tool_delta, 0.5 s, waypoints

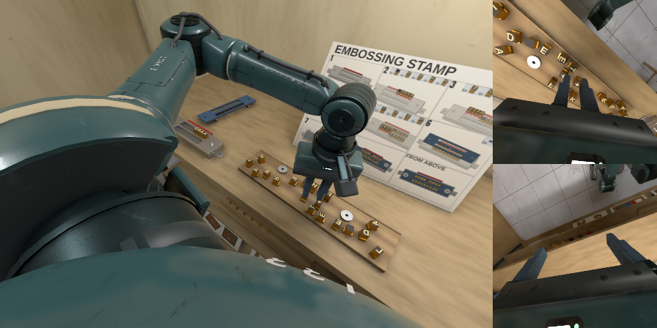R 438 181 -236, 0 100 0, -65 0 76, 110. L 147 370 260, 0 100 1, -96 0 27, 19. Base. Head 49 47. Camera 438, 0 73 68, 100 0 0

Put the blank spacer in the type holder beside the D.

R500500500500500500500 L539417511500500528500 B500500500
